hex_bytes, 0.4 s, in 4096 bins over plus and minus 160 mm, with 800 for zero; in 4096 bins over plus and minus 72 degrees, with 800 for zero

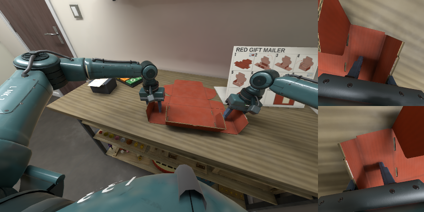R 339 383 338, -11 99 3, -98 -11 16, 42. L -20 381 396, 11 99 -2, -98 11 17, 43. Base. Head 12 42. Camera 400, 0 67 74, 100 0 0

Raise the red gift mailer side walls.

8008008008008008009DD7F97AC8178008008009DD800800800800800
